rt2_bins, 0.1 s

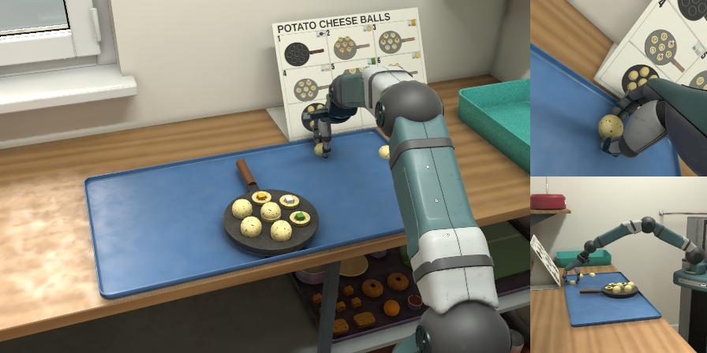R 560 -538 18, 0 0 -100, 67 -74 0, 38, tips 15 19 125, 24 71 125, 6 71 125. Base. Camera -2 562 775, 46 -68 -57, -83 -56 1

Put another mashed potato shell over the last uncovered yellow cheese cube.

0 128 128 129 128 128 128 199 128 128 128 128 128 128 128 128 128 128 128 128
